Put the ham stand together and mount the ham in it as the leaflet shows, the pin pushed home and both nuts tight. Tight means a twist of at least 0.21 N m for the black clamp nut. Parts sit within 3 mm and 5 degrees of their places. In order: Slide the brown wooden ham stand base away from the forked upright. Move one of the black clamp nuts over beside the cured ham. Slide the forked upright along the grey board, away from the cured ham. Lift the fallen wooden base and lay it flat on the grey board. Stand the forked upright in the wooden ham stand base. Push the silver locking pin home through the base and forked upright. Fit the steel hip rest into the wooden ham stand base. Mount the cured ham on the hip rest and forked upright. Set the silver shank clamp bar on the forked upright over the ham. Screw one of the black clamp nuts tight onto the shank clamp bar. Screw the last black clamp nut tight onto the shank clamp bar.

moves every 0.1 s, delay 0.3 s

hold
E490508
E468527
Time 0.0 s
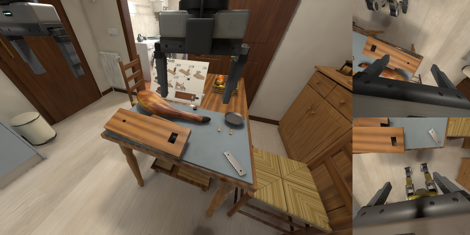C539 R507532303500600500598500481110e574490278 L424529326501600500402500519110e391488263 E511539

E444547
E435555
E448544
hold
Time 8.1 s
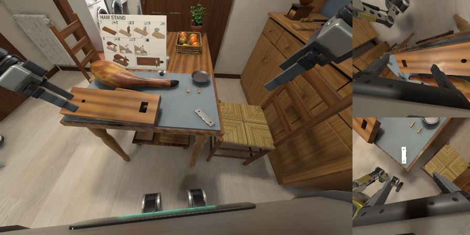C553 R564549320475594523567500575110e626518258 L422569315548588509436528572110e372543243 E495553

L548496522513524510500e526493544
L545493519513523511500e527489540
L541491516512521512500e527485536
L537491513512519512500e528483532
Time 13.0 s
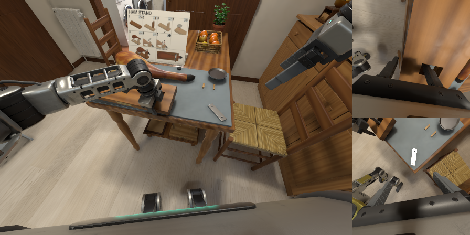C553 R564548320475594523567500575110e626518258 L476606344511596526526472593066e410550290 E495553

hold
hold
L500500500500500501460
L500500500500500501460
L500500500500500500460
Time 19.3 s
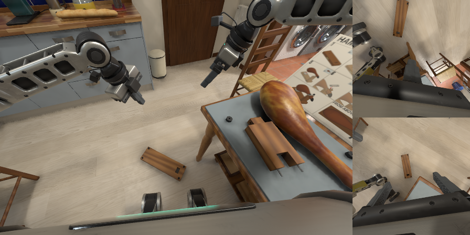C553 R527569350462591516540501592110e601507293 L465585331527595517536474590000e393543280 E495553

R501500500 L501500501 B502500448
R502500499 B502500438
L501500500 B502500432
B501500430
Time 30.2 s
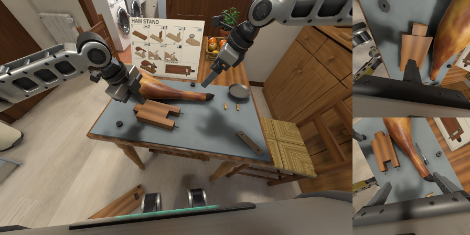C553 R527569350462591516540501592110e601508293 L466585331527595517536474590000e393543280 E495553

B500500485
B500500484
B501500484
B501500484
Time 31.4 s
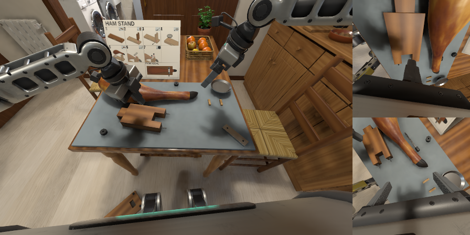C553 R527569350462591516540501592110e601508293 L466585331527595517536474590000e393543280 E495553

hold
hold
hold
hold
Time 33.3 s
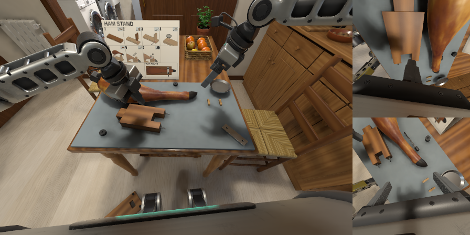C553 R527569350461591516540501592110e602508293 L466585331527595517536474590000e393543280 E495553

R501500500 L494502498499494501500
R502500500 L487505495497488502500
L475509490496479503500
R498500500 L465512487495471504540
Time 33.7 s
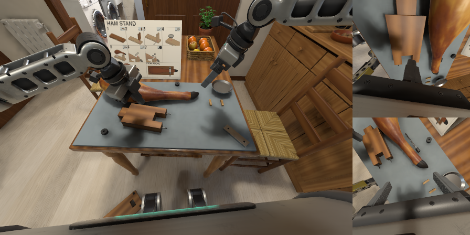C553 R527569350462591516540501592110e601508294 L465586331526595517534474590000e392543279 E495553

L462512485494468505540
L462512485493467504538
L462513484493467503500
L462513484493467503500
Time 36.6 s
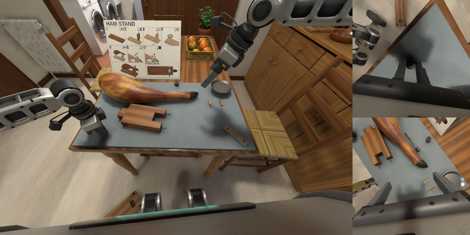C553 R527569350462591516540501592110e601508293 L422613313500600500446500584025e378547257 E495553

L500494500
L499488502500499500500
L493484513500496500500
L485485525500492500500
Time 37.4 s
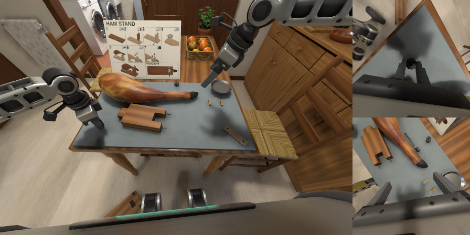C553 R527569350462591516540501592110e601508293 L418607320500600500440500580025e378546259 E495553

L474500542501487501500
L482504530501491501500
L490508516501495501500
L496511506
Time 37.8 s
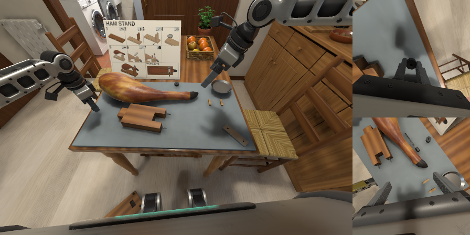C553 R527569350462591516540501592110e601508293 L404606342501600499423501563025e385545270 E495553

L499512501
L500511500
L500509500
L500505500
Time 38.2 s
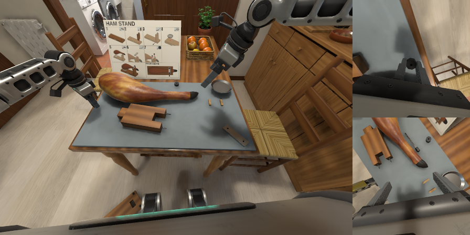C553 R527569350462591516540501592110e601508293 L400609348500600500419500558025e390547276 E495553

L500502500
hold
hold
L501500500500500500519
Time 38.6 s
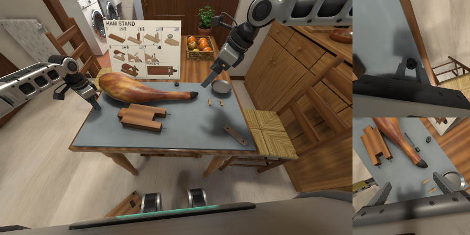C553 R527569350462591516540501592110e601508293 L400613348500600500419500558025e391548277 E495553

hold
L500500500
hold
hold
hold
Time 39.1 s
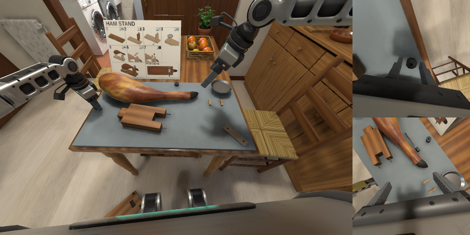C553 R527569350462591516540501592110e601508293 L400613348500600500419500558044e391548277 E495553

R493504495500499499500 L500493500
R484510490500498498500 L500484499
R470519482499496497500 L498473496500501500500
R459526475499494496460e473496519 L494466490500504500522
R452530471499493496460e465496522 L487469474499510500500
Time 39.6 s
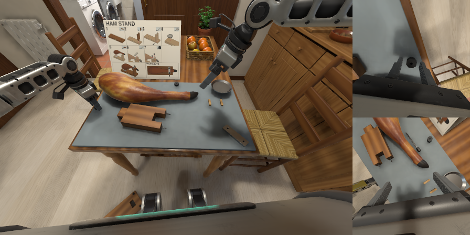C553 R525571348462591516539500592110e601507294 L400611348500600500419500559044e391548276 E495553

R450530470499493496463e456498524 L480475458499516500500
R449531469498493495500e452500523 L476480449499520500500
R449531469498493495500e447504521 L475481446499521501500
R451530470499494496500e446507517 L475483447499520501500
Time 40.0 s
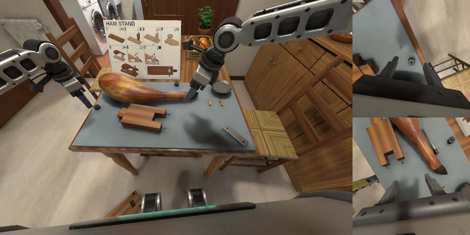C553 R507582337466593511531500595070e590506301 L396598340500600500426500567066e385543271 E495553

R455527473499494496500e448511513 L478484451498519500500
R467520480499495497500e460511508 L483488463498515500500
R479513487500497499500e475506503 L489492477499509500500
R491506494500499500500 L495496489500504500500
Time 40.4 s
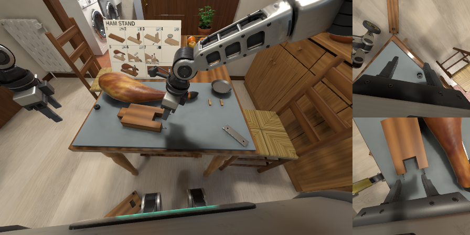C553 R486595324473596506521500598053e567508310 L386589317498600500449499586066e373537249 E495553

hold
R500500501
hold
hold
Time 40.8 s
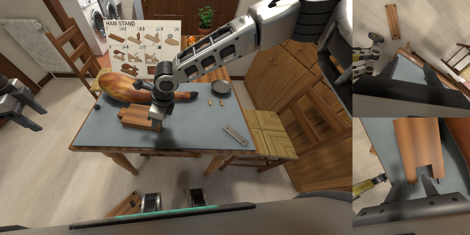C553 R478600319475597505518500598053e554511312 L382586308498600499460500591066e370533237 E495553

R498505500
R497511501
R495517502
R494520502
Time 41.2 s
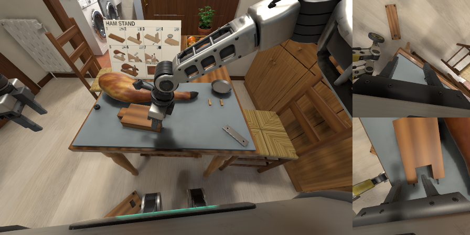C553 R478600319474597504518500598053e554511312 L382586308498600499460500591066e370533237 E495553

R495520501
R496516501
R497511501
R498507501
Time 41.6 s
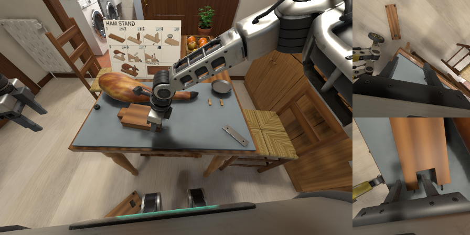C553 R475608319474597504517500598053e551516313 L382586308498600499459500591066e370533237 E495553

hold
hold
R500500500500500500460
R500500500500500500460
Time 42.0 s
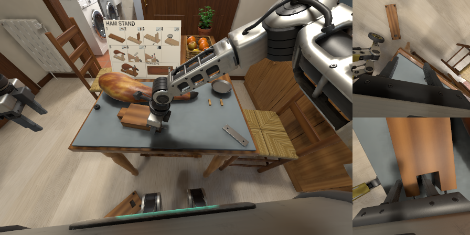C553 R474612320474597504517500598053e549520313 L382586308498600499459500591066e370533237 E495553

R500500500500500500465
hold
hold
hold
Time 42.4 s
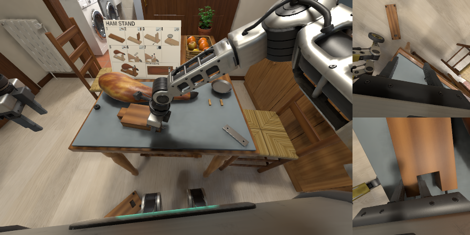C553 R474612320474597504517500598032e549520313 L382586308498600499459500591066e370533237 E495553

R511495500500497497500
R523491499499493495500e513489499
R534491499500490496500e525487498
R541494500500488499500e538491497
R545497502500484501500e543499496
R544498505501481501500e545500493
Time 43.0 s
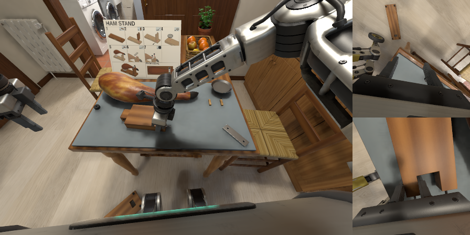C553 R481610319479598501510501599032e551518313 L382586308498600499459500591066e370533237 E495553

R544499506501478501500e542503491
R543499509501476501500e538506490
R541499511501475501500e535507489
R537499513501474501500e528508490
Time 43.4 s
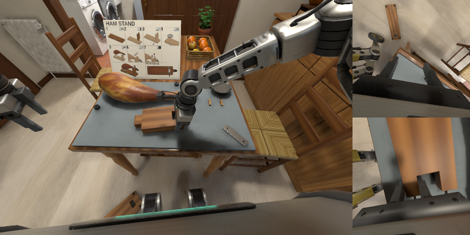C553 R500610321480598496484501599032e569516312 L382586308498600499459500591066e370533237 E495553

R533498515500474501500e520507492
R530498516500473501500e514506494
R528499516501473501500
R526499516501473501500
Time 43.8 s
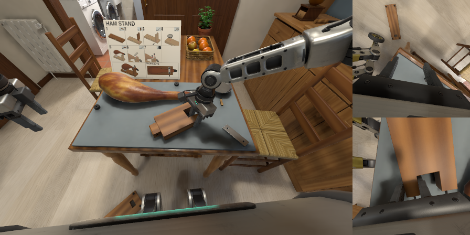C553 R518610326483598488448501585032e583520307 L382586308498600499459500591066e370533237 E495553

R522499515500473501500
R518499514500473501500
R516499514500473501500e497504502
R515499514500473501500e495503503
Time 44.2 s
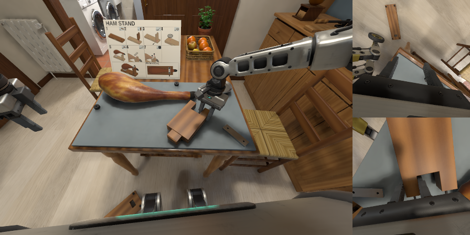C553 R530609333489598483418501557032e588522306 L382586308498600499459500591066e370533237 E495553

R513499513499475501500e493503504
R512500512499478501500e495505503
R508503508498485501500e495507503
R503505504496493501500e493505503
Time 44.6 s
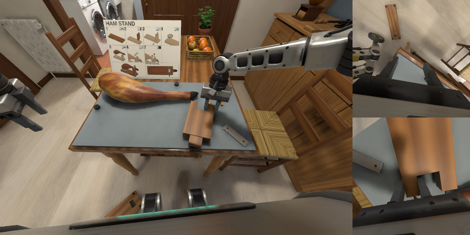C553 R537610339497598480402501520032e587525306 L382586308498600499459500591066e370533237 E495553

R501504501496498501500
R500502500497499501500 L500500500
hold
R500499500498500500500
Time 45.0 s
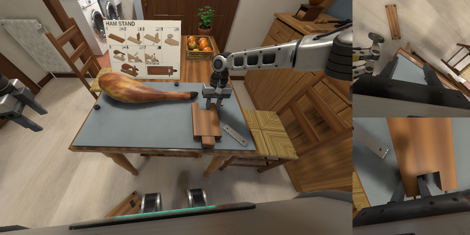C553 R540612343500597476400500501032e584527308 L382586308498600499459500591066e370533237 E495553

hold
hold
R500500499500500501520
hold
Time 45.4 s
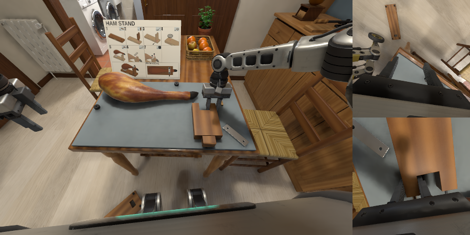C553 R540612343501597474400501500032e583528308 L382586308498600499459500591066e370533237 E495553

hold
R500500500
hold
hold
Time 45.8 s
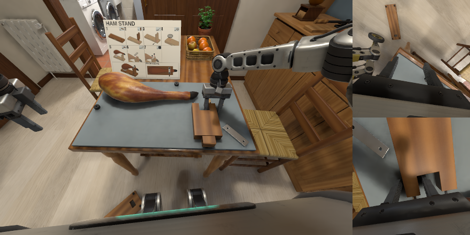C553 R540612343500597475400500500052e583528308 L382586308498600499459500591066e370533237 E495553

R500494502 L498503493500503500500
R500486504 L496508483500507500500
R502475505500501499500 L493515469500512500500
R507469503500502499500 L490520457499517501500
R521471491501506500500e526481485 L489524450499520501500
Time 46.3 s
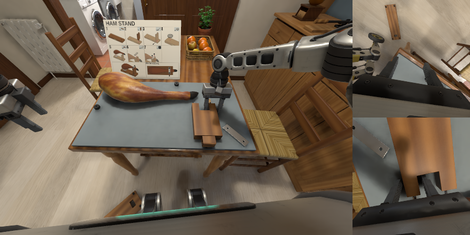C553 R540611343500597474400500500052e583527308 L382587307498600499461500592066e370533236 E495553

R536477478503511500500e543480473 L489526448500521501500
R545481470504514499500 L492528450500521501500e507483458
R548483466503514499540 L495531455500520501500e508486468
R549484465503514499540 L499535463500519500500
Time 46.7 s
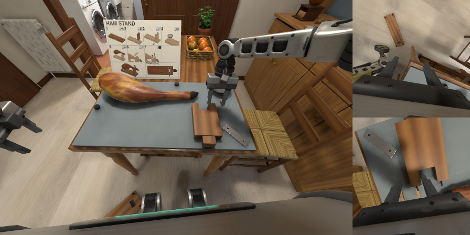C553 R544600343499597475400500504052e589521305 L378595290496600499484500599066e370528220 E495553

R549484465503515499540e545510444 L503539469500518501500
R550484466503515498500 L507543477500517501500
R551484466503515498500 L512547484500516501500
R550484466502515498500 L517551490500516501500
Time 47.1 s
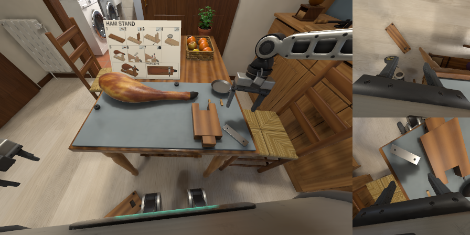C553 R564592329495598482403500525092e611517286 L376609270495600501514500599066e373521206 E495553

R550484466502514498500 L520554495500515501500
R551483466502514497500 L521556498500514500500
R551483465502515497500 L522556498501514500500
R551484465502515497500 L522555498501514501500
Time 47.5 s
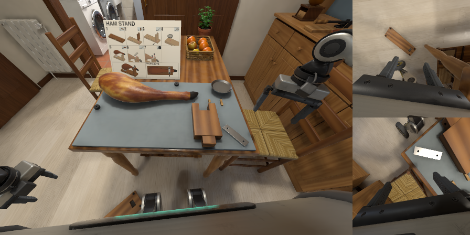C553 R586585315494599488412500547110e626526259 L381630263494600502539500592066e371524212 E495553

R551484465502515497500e494518456 L522555498500514501500
R552484465502515497500e493504458 L522553499500514501500
R552484465501514497500e493491459 L520549499501513501500
R549484467501514497500e493483465 L514536499501510501500
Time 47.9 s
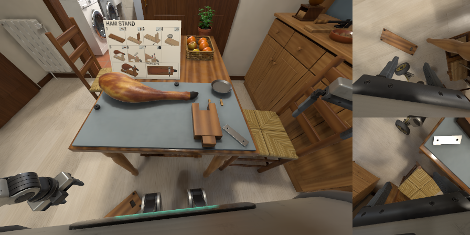C553 R608577300495600494424500565110e628538235 L391655262494600504558500582066e370539228 E495553

R545484470502513497500e492481469 L508522499500506500500
R534488478501509497500e494481479 L504510500
R521493486500505498500e496485487
R510497494500503499500e498492494
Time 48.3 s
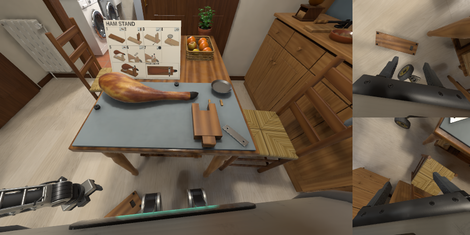C553 R630571286497600498440500580110e625537218 L399675261494600506572500569066e375557238 E495553

hold
hold
hold
L500501500
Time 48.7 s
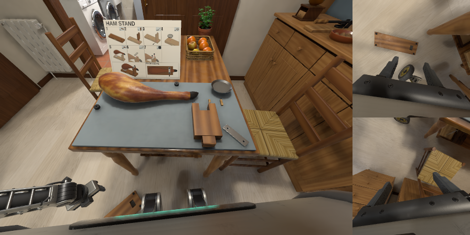C553 R640567279500600500448500586110e623531211 L401678261495600506573500568066e377559239 E495553

R500503500e500503500 L500504500e501503503
R500507500e500507500 L500507500e500506503
R500511500e500511500 L500510501e500510501
R500514500e500515500 L501514500e500514500
R500517500e500517500 L500518499e500518500
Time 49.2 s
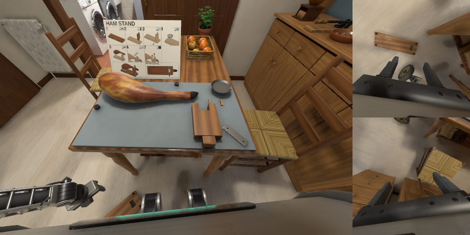C553 R640567279500600500448500586110e623531211 L400678261494600506573500568066e377559240 E495553

R500521501e500520500 L500521500e500521500
R500524500e500521499 L500523500e501523501
R500525500e499521499 L501525500e502524501
R500522500e500520499 L500522500e501522501
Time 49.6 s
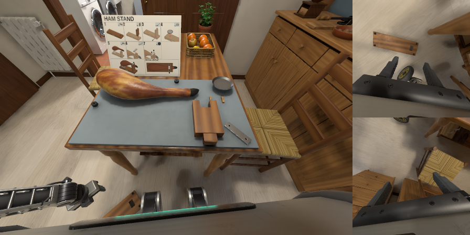C553 R640567279500600500448500586110e623531211 L401678261494600506573500568066e377559240 E495553

R500520500e500520500 L499520500e500520500
R500520500e500520500 L500520501e500520500
R500521500e500520500 L500520500e500520500
R500521500e500520500 L500520500e500520500
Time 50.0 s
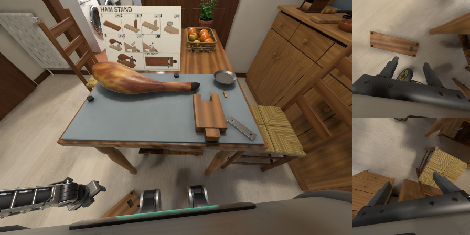C553 R640569279500600500448500586110e623531211 L401680261494600506573500568066e377560241 E495553

R500519500e500520500 L500519500e500519500
R500518500e500519500 L500519500e500519500
R500518500e500519500 L500518500e500519500
R500518500e500519500 L500518500e500519500
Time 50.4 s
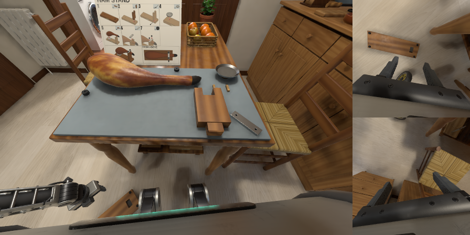C553 R640569279500600500448500586110e623531211 L401680261494600506573500568066e377560241 E495553

R500519500e500519500 L500519500e500519500
R500519500e500519500 L500519500e500519500
R500519500e500519500 L500519500e500519500
R500519500e500519500 L500519500e500519500
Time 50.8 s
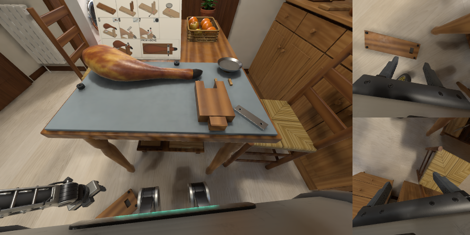C553 R640569279500600500448500586110e623531211 L401680261494600506573500568066e377560241 E495553

R500519500e500519500 L500519500e500520500
R500519500e500520500 L500519500e500520500
R500519500e500520500 L500519500e500519500
R500519500e500519500 L500519500e500519500
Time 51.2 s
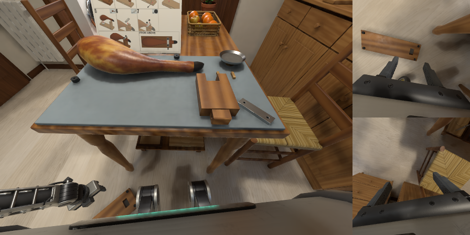C553 R640569279500600500448500586110e623531211 L401680261494600506573500568066e377560241 E495553

R500519500e500519500 L500519500e500519500
R500519500e500519500 L500519500e500519500
R500519500e500519500 L500518500e500519500
R500518500e500519500 L500518500e499519500
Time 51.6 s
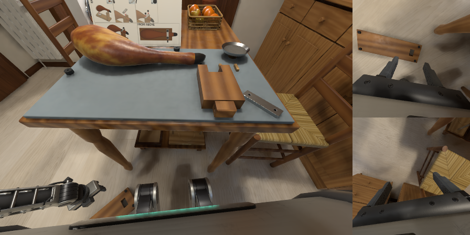C553 R640569279500600500448500586110e623531211 L401680261494600506573500568066e377560241 E495553

R500521500e500520500 L500521500e500521500
R500520500e500521500 L500521500e500521500
R500521500e500521500 L500521500e500521500
R500520500e500521500 L499520500e500520499
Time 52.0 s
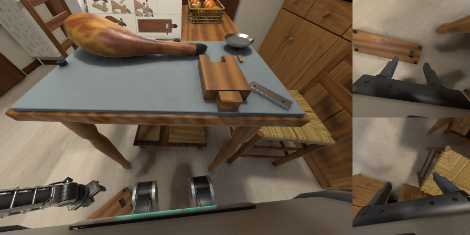C553 R640569279500600500448500586110e623531211 L401679261494600506573500568066e377560241 E495553

R500520500e500519500 L500519500e500519500
R500519500e500519500 L500519500e500519500
R500519500e500520500 L500519500e500520500
R500519500e500520500 L500520500e500520500
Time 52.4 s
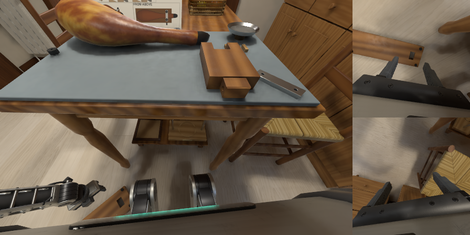C553 R640569279500600500448500586110e623531211 L401680261494600506573500568066e377560241 E495553

R500520500e500520500 L500520500e500520500
R500520500e500520500 L500520500e500520500
R500518500e500520500 L500517500e499518499
R500514500e500519501 L500514500e498516499
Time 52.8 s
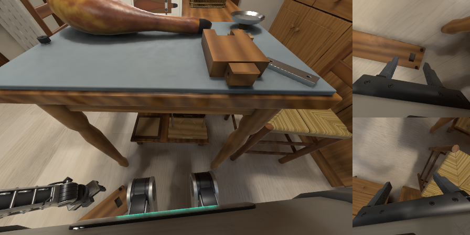C553 R640569279500600500448500586110e623531211 L400680261494600506573500568066e377560241 E495553

R500511500e500516501 L500511500e498512499
R500508500e500510500 L500508500e499508499
L500504500
hold
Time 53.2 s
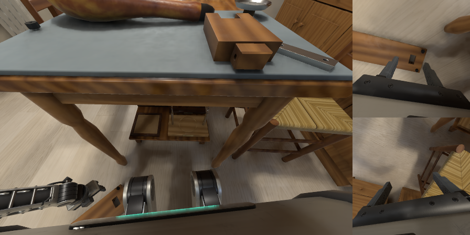C553 R640568279500600500448500586110e623531211 L400678261494600506573500568066e377559240 E495553

hold
hold
L504506500
L508513500
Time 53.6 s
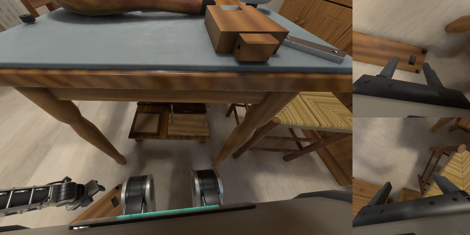C553 R640567279500600500448500586110e623531211 L400678261494600506573500568066e377558240 E495553

L514523501499501499500
L519531501498501498500
L523536501498500498500
L523537501498500498500
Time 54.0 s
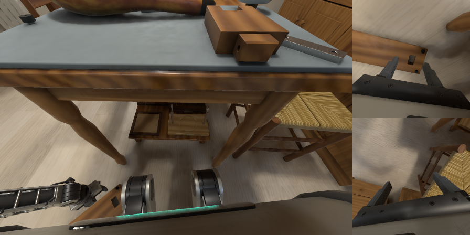C553 R640567279500600500448500586110e623531211 L403682261495600505573500568066e378561241 E495553

L523537501498500498500
L521534501498500498500
L516525501
L510516500499501500500
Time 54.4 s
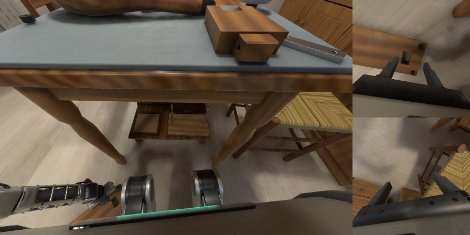C553 R640567279500600500448500586110e623531211 L413698262498600502574500567066e388574247 E495553

L504507500
L501502501
hold
hold
